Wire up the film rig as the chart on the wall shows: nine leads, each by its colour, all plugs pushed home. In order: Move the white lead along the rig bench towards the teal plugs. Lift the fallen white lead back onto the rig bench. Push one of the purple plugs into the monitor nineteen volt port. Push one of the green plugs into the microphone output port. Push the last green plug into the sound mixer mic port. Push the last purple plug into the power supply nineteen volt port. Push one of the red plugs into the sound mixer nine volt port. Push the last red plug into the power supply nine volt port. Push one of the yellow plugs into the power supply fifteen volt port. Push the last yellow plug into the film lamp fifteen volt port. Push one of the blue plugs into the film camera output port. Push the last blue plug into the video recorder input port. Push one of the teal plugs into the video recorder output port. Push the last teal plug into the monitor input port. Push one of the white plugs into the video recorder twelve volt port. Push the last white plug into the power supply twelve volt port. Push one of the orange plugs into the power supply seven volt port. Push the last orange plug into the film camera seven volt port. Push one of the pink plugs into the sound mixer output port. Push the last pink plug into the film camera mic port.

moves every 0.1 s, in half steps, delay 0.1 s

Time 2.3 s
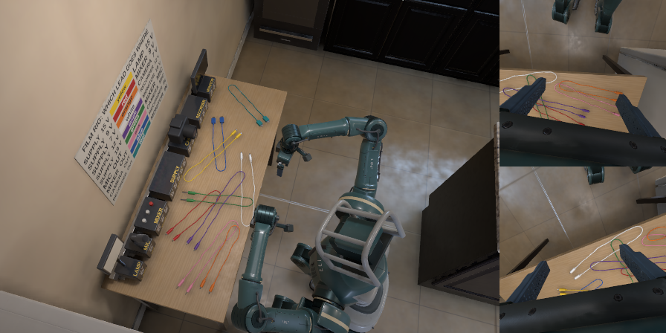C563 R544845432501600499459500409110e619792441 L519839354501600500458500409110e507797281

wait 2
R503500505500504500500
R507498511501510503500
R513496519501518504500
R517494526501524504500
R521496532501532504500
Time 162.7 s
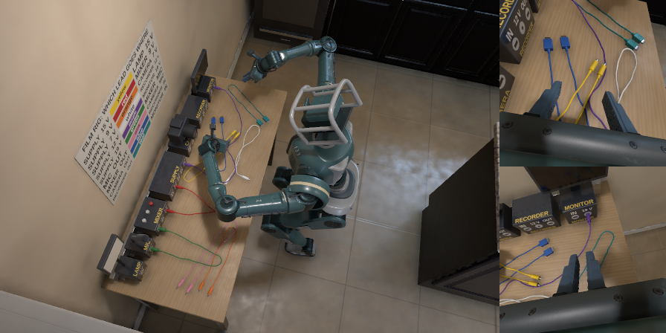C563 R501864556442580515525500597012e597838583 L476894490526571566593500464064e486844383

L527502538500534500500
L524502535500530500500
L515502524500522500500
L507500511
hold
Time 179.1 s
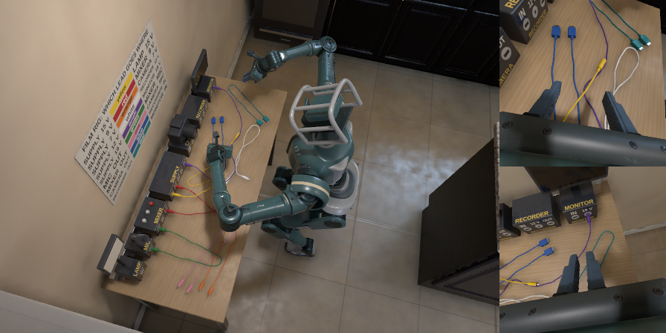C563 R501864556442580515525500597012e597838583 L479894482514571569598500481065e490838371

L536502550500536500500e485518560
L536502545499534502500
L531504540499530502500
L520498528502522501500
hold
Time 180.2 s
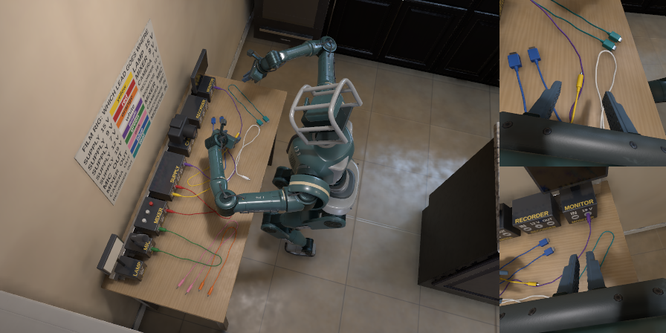C563 R501864556442580515525500597012e597838583 L489895494535570562587500450065e486845388

L519544540
L520550542
L517552537500498500500
L512546527
L507536517
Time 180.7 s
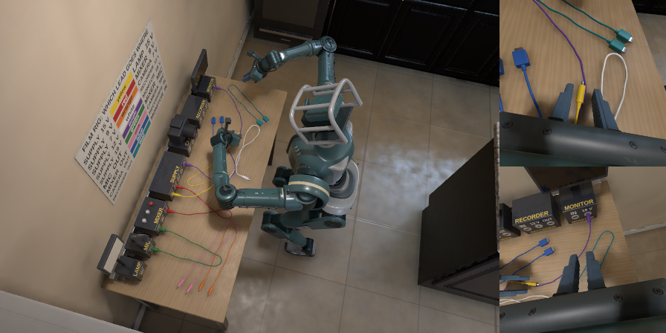C563 R501864556442580515525500597012e597838583 L493906503535570562587500451029e485850397

L504528508
L501514503
L500506500
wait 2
L500498500
L500492500498500499482
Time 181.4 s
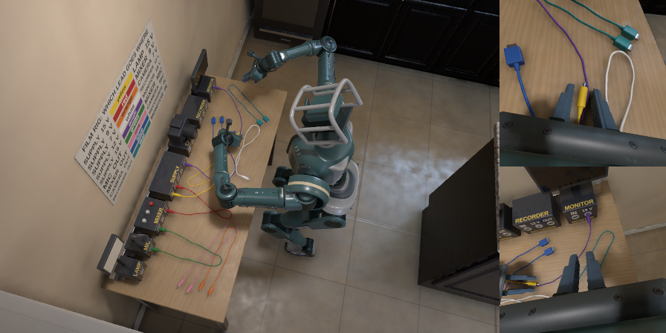C563 R501864556441580515525500597012e597838583 L494911506534570562588500452027e486854399

L500490500
L500494500
hold
L497500501
L490500505
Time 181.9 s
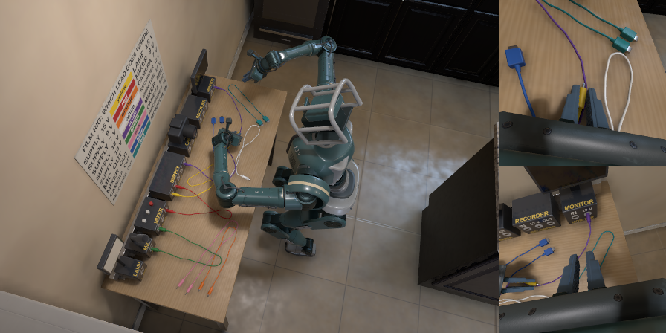C563 R501864556442580515525500597012e597838583 L494910506535571562588499452012e486853400

L480500510
L474500515
L477498513500500500508
L487498508
L495500503
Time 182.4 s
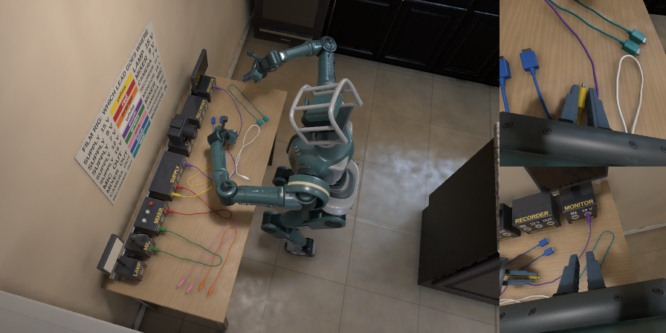C563 R501864556442580515525500597012e597838583 L489909509535571562587499452018e486854403

hold
L498496499
L497478495
L494458487
L484446472e496462467
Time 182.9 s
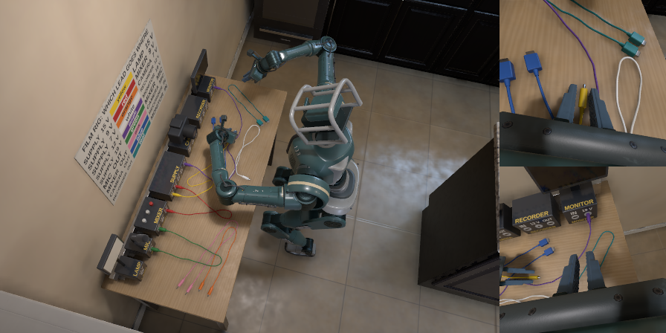C563 R501864556442580515525500597012e597838583 L488908508535571562588499452020e486853403

L476444458500500500540
L476454457500500500540
L482466465500500500540
L488482479500500500533
hold
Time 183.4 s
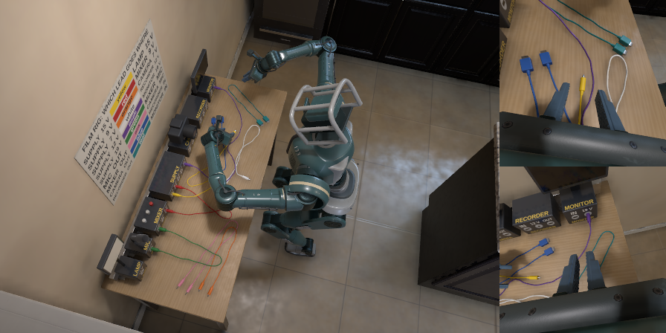C563 R501864556442580515525500597012e597838583 L483895499534571562588500452046e485846394

hold
hold
hold
hold
L508516509500498500460
L515532520500494500500
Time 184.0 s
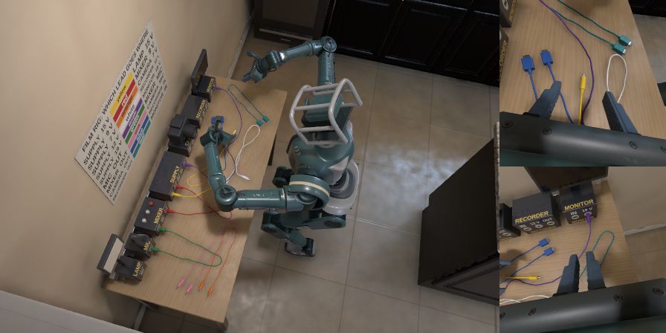C563 R501864556442580515525500597012e597838583 L483895498534571562588500452065e485846393

L520546530500492500500
L519550531500492500500
L517550526
L513546519500496500500
L507536511
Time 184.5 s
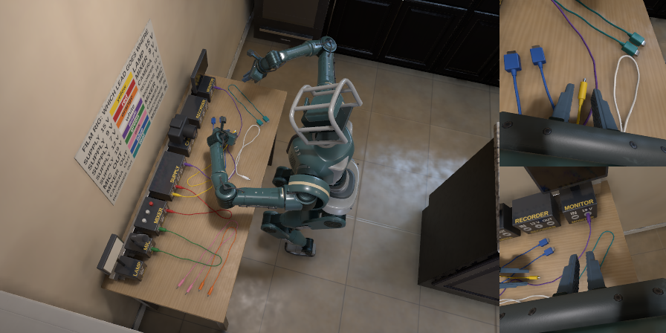C563 R501864556442580515525500597012e597838583 L487906505531571563590499457028e485850398

L503526505
L499512504
hold
hold
L501504504
L502502507500500500475
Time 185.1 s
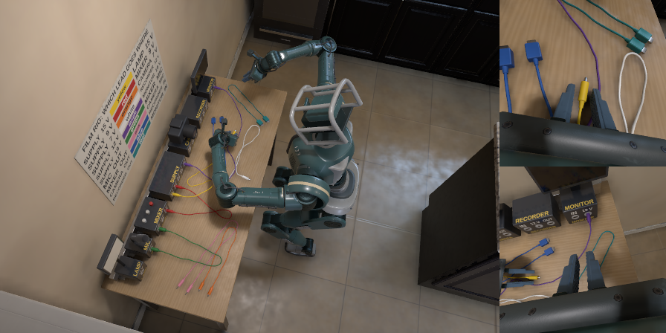C563 R501864556441580515525500597012e597838583 L488911506530571564591499458025e486853400

L504500508
hold
L502500501
L500496500
L499472497
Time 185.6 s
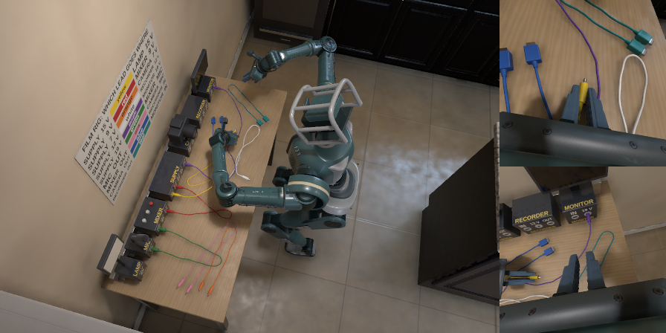C563 R501864556442580515525500597012e597838583 L489911507530571564591499457011e486853401

L497444495500498500500
L495418484499496502500
L491408470500492500500e499436458
L480410451500486500500e503436438
L472420436500482500500e509440427
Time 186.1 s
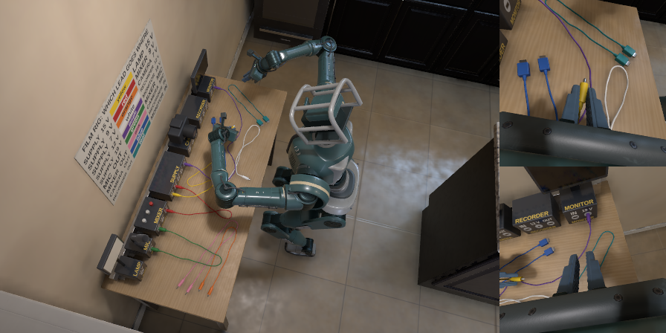C563 R501864556441580515525500597012e597838583 L487893503527571565592500462011e485843395

L469434422500478500500
L467444414500476500500
L463460408500474500500
L460470405501472498500
L459484400501472498500
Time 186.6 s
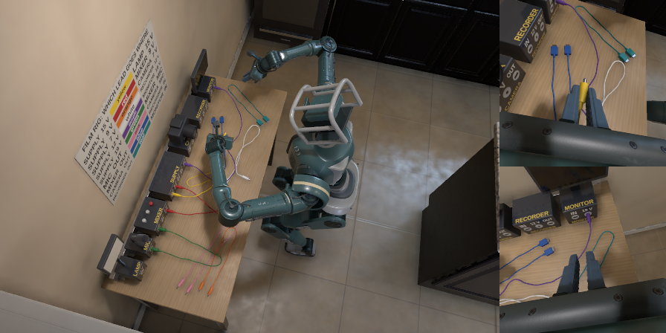C563 R501864556441580515525500597012e597838583 L479878483513571570598501481011e490831373

L459494398500472500500
L458498398498472499500e548498417
L457500400498470499500e550502424
L458502398500470500500e553510429
L458502398500472500500e556512432
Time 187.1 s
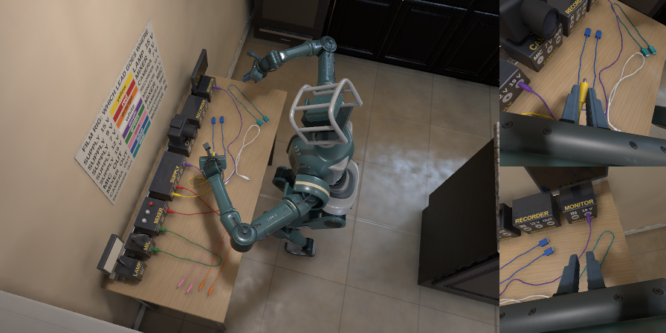C563 R501864556441580515525500597012e597838583 L467876454493571570599500510011e502831350

L458500398500472500500
L458502398500470500500
L458502396500470500500
L458502396498470499500
L458500396498470499500
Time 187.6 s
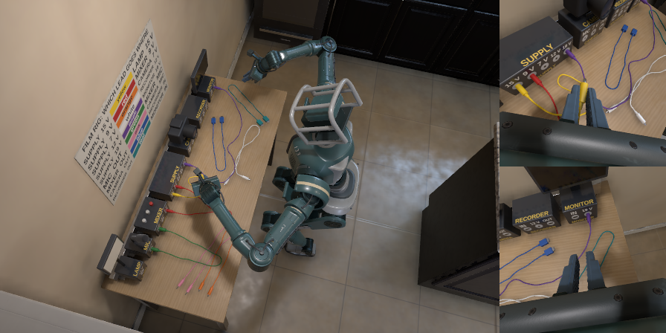C563 R501864556441580515525500597012e597838583 L456877426475570566593500536011e517836333

L458500396500472500500
L459500394500472500500
L459500394500470500500
L458502396500470500500
L458502396500470500500
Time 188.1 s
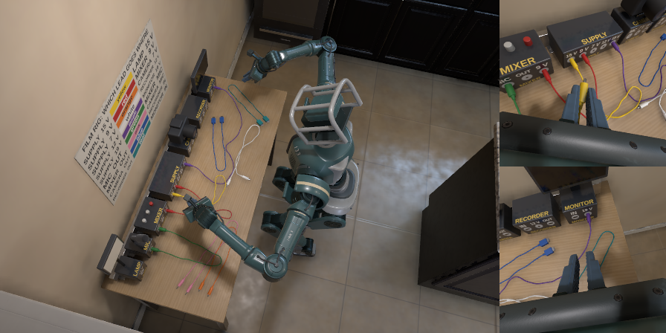C563 R501864556441580515525500597012e597838583 L447877401460571558582499557011e530841325

L459500394500470500500
L459500394500470500500
L459500394500470500500
L459502394498470499500
L461510395498472499500
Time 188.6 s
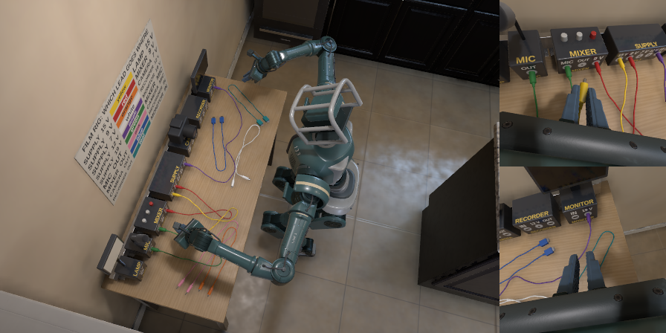C563 R501864556441580515525500597012e597838583 L436877373445570545563499577011e536844323

L461518395499472502500
L462530397499472502500
L463540402500472500500
L464552410500474500500
Re501500498 L462560418500476500500e475492511
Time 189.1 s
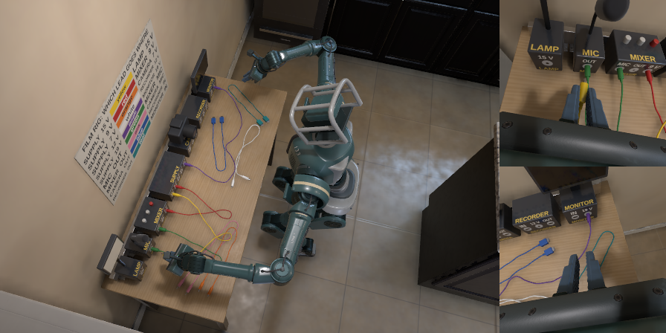C563 R501864556441580515525500597012e597838583 L426883345436571530542500591011e536845323

L453568432500480500500e455490521
L442566452499484502500e440492529
L444560478498488499500
L453542497
L473522506
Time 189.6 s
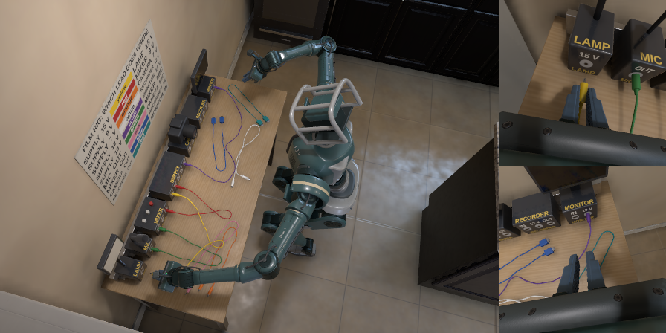C563 R501864556442580515525500597012e597838583 L413901329432571518525500597011e524844328

hold
hold
hold
L486502504
L472502508500498500500
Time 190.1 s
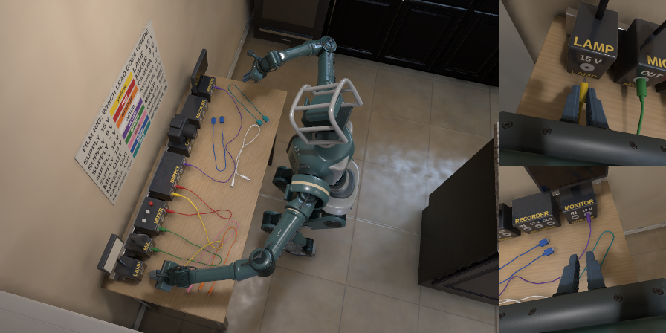C563 R501864556442580515525500597012e597838583 L410902330432571518525500597011e520844331

L474502510
L481500506
L486500504
L486500504
L484500503501500503500
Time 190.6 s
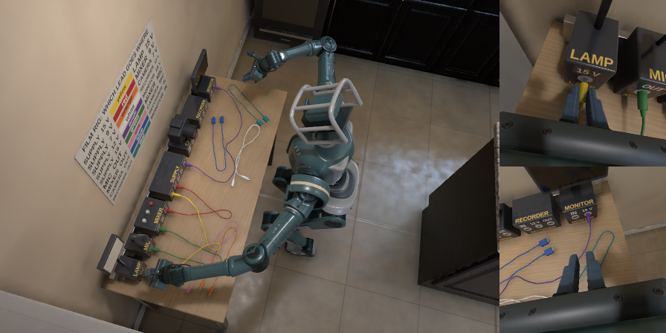C563 R501864556441580515525500597012e597838583 L405903331432571517524500597011e514845335

L480500504
L477498505501498504500
L475498506500498506500
L475498506
hold
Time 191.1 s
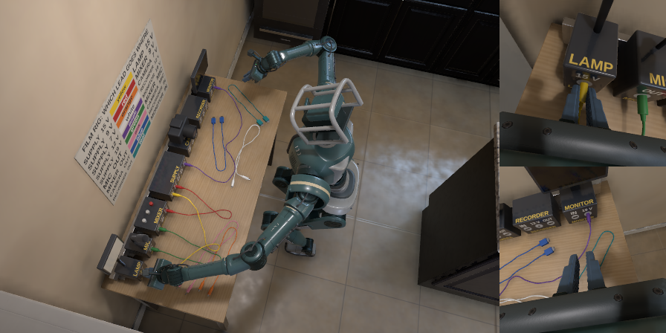C563 R502864556441580515525500597012e597838583 L403903332432571518525500597011e512846337

L482498505
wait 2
L486498504
L491500501499498504500
L496500499499498502500
L501500496
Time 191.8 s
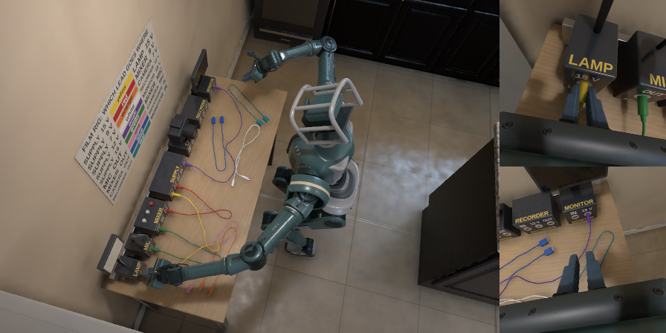C563 R502864556441580515525500597012e597838583 L403903332432571517525500597011e512846337

L503500497
hold
hold
L501500498501500498513
hold
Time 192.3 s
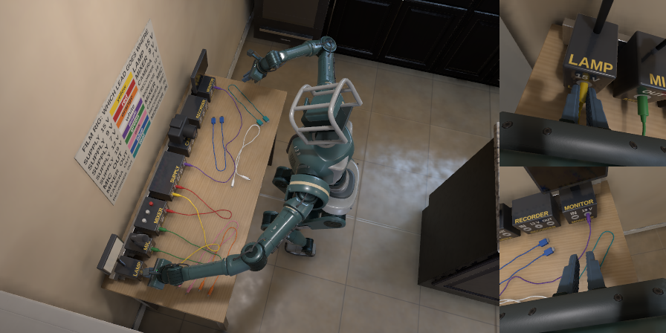C563 R501864556442580515526500597012e597838583 L403903332431570517524500597011e512846336

L503500499500500500500
hold
L503496499
L518480495
L539462498
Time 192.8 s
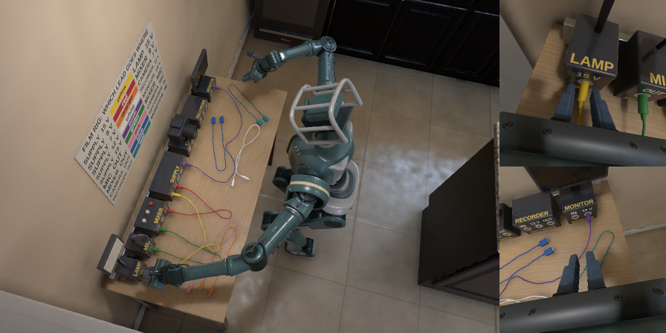C563 R501864556442580515525500597012e597838583 L403903331431571517524500597024e513846336

L557452519500504500500
L565452546500510500500
L556468575500514500500
L542486596500516500540
L534498608500518500500
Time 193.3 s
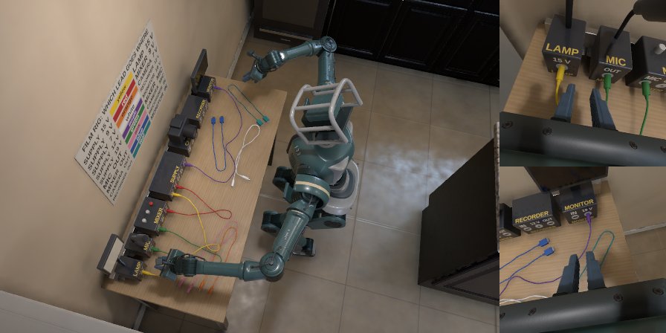C563 R501864556441580515525500597012e597838583 L418892343432570522531500595025e528842326

L532500609500518500500
L530502609501518498500e497492503
L528502608501518498500e489488507
L530502609500518500500e484486510
L530504607500518500500e482492509
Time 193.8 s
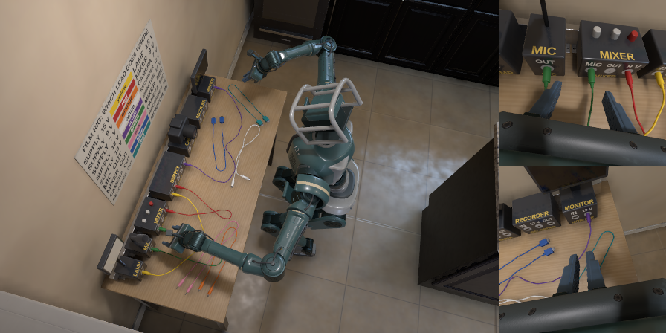C563 R501864556442580515525500597012e597838583 L425892371437571532546500589064e529841326

L530502607500518500500e477490513
L530504607500518500500
L530500609500518500500
L530502609501518498500
L530502607500518500500
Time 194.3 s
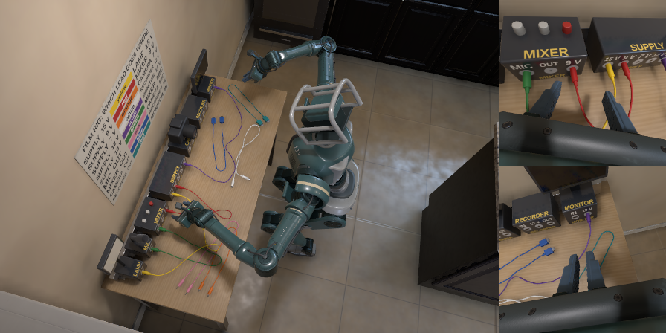C563 R501864556442580515525500597012e597838583 L433893400443571542560500580064e522839330

L530502607500518500500e454478538
L530500607500518500500e453476541
L530502607500518500500e451480547
L530502607500518500500e452482550
L530502607500518500500
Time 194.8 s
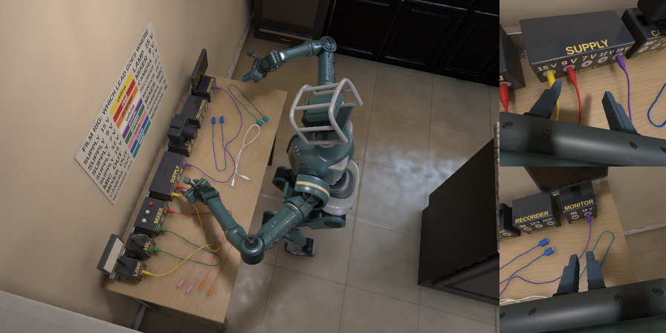C563 R501864556442580515525500597012e597838583 L441893428451571551572500570064e510833340

L532502607500516500500
L530502607500516500500
L530502607500518500500e456488570
L530500607500518500500e459488575
L531500605500518500500e463496576
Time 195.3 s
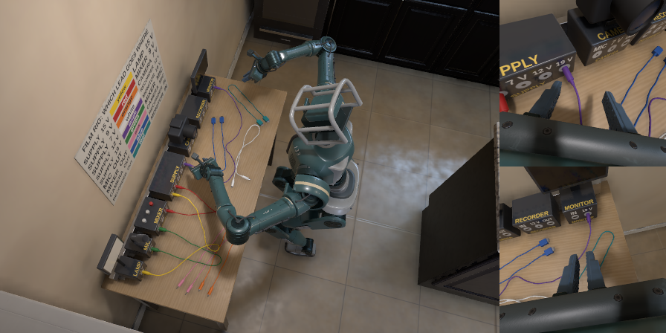C563 R501864556442580515525500597012e597838583 L448894454459571557581500559064e497831357

L531502605500518500500e467496582
L531502605502516501500e471500581
L530500607502516501500e476498587
L531502605500518500500
L531502605500518500500
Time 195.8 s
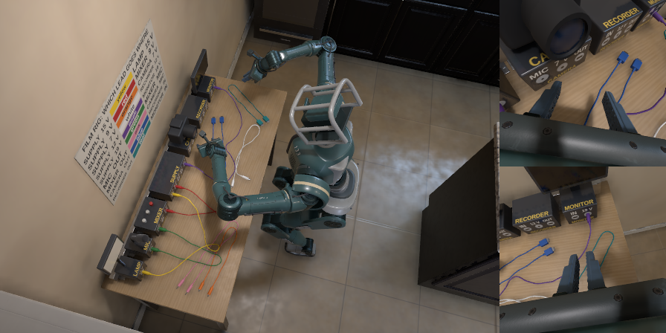C563 R501864556442580515525500597012e597838583 L456894482468571563589500545064e489830378

L531502605500518500500
L532500603500516500500e497508587
L528500593500514500500e502508578
L522500574502512501500e504508564
L512500542502508501500e503508537
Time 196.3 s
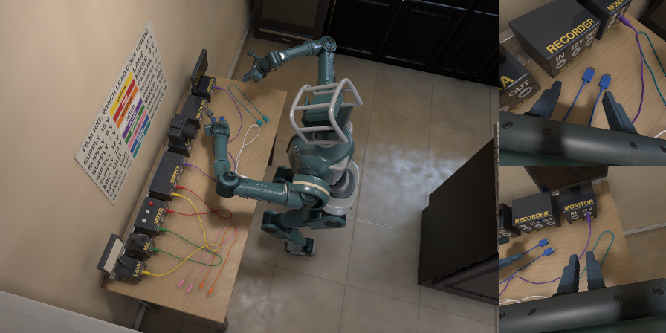C563 R501864556442580515525500597012e597838583 L465894512479571567595500530064e487832402

L504500514e500508513
Le500500500
hold
hold
L496516513500500500476
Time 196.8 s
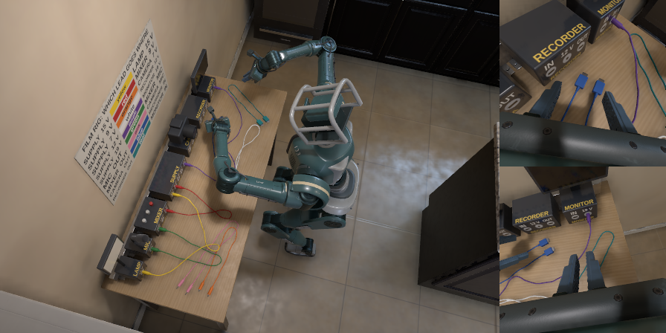C563 R501864556441580515525500597012e597838583 L466894515480570568596500528064e487833407

L491532527
L488546536
L486550537
L487550534500500500500
L492544525
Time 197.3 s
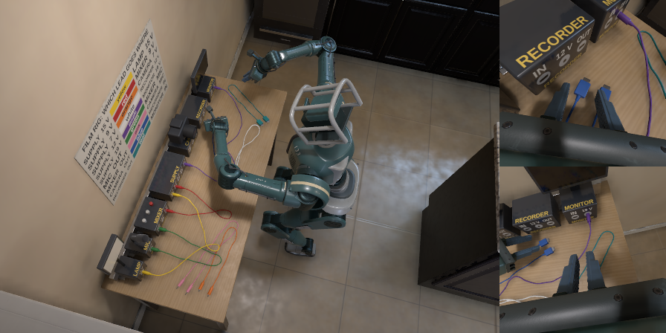C563 R501864556442580515525500597012e597838583 L463904523481571568596500528040e488840414

L495534515
L498526508
L497514501
hold
hold
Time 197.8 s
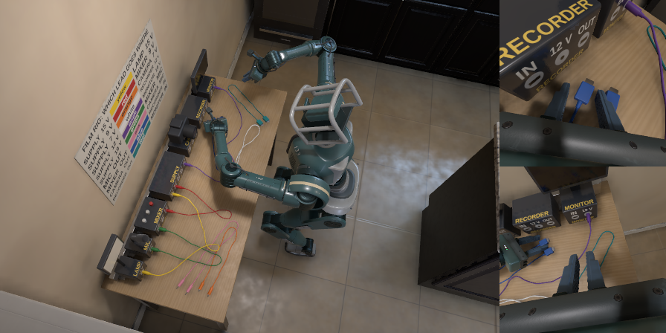C563 R501864556441580515525500597012e597838583 L462911526481570568596500528040e489847419

L499500502
L499498502500500500460
hold
L499498502
hold
hold
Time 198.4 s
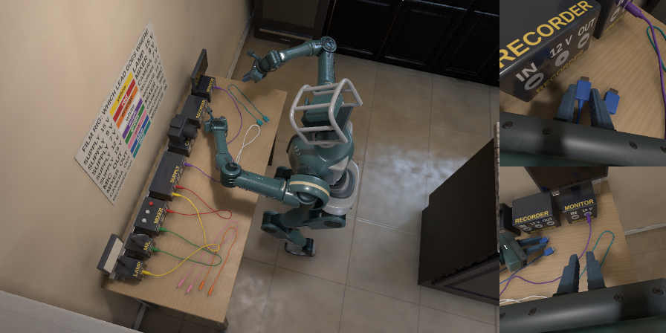C563 R501864556442580515525500597012e597838583 L462911526481570568596500528021e489847419

hold
L500496500
L500474500
L499450496500498500500
L501434485500488500500
L502434475498476499500
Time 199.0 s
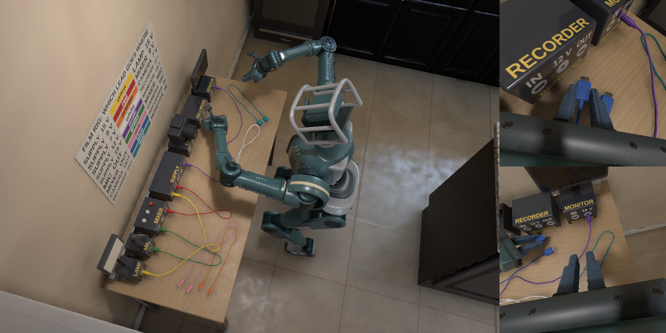C563 R501864556442580515525500597012e597838583 L462904525480570568596500529021e489844418

L500450466498468499500
L501470465500466500500
L500486462500464500500
L500494462500464500500e503476490
L502500463501464498500e503482497
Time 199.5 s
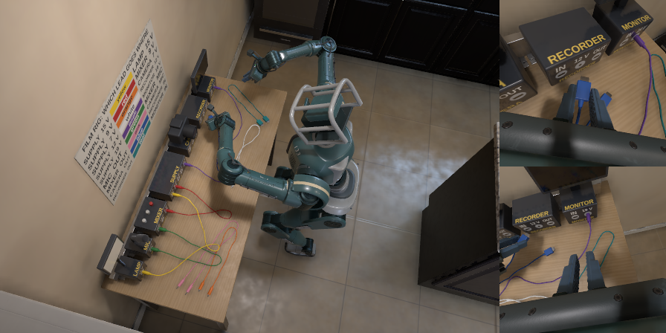C563 R501864556442580515525500597012e597838583 L462894517461571559583500555021e489829414

L502500463501462498500
L502502463500462500500
L500502462500464500500
L500502462500466500500
L500504462500464500500
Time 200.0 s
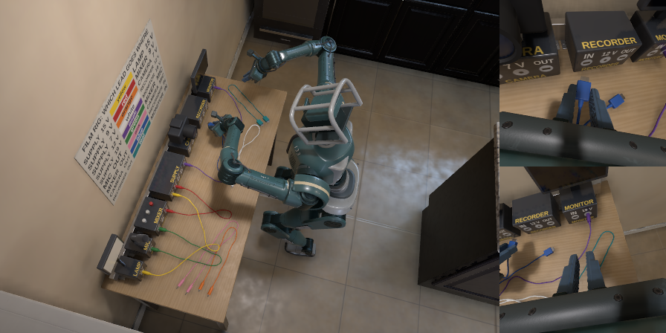C563 R501864556442580515525500597012e597838583 L462894506444571543561500579021e490827413

L497506463500464500500
L495512465500464500500
L483520467500466500500e503506516
L473526472500468500500
L463530486500478500500
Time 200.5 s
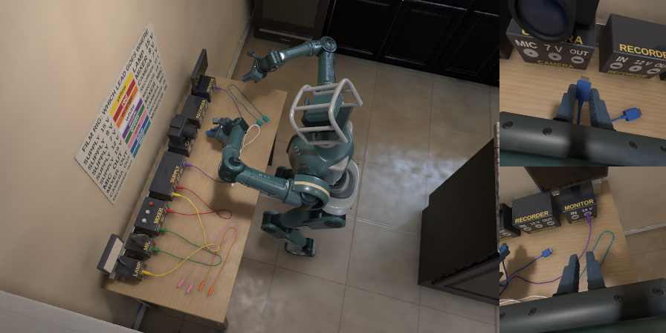C563 R501864556442580515525500597012e597838583 L461896498434570525535500594021e490827416

L463530498500490500500
L476520503
hold
L499500502
hold
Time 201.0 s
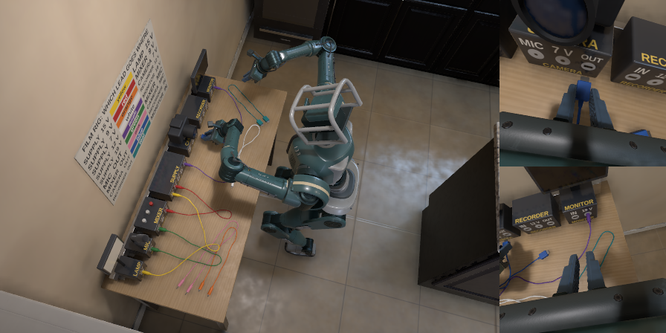C563 R501864556441580515525500597012e597838583 L454902496431570518525500597021e490832418

hold
L487500506
L475498511
L476500509
L484500505
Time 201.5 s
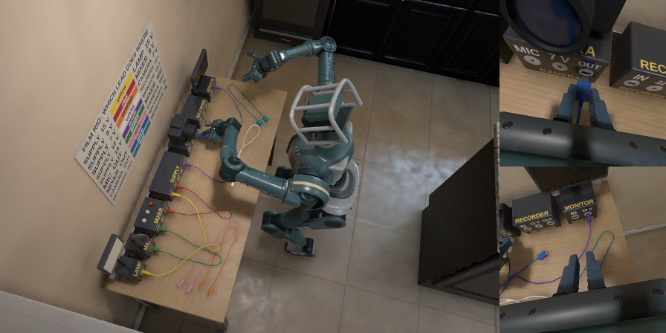C563 R501864556442580515525500597012e597838583 L450902498431570518525500597021e490833419

L484500505
L479500506
L475500506501500503500
L470500507503500505500
L475498506
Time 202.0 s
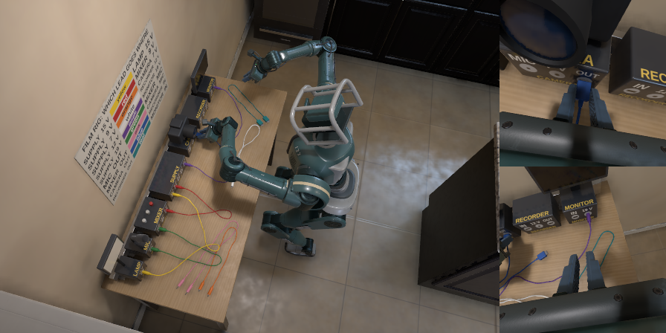C563 R502864556441580515525500597012e597838583 L447902499431570518525500597021e490834420

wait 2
L484498503
L489498501501500503500
L496498499502500501500
L503498499
L503498499500500500500
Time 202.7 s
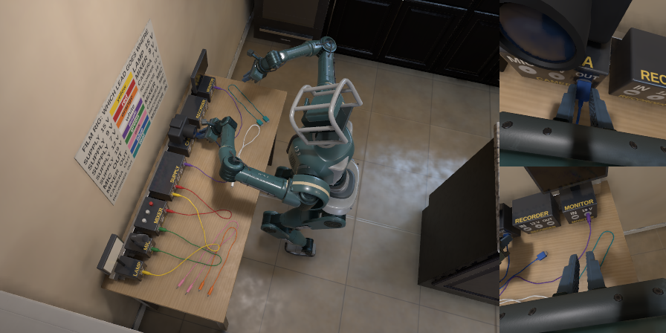C563 R501864556442580515525500597012e597838583 L447902499432571518526500597021e490834420

hold
L503498499
hold
L503498499500498500513
hold
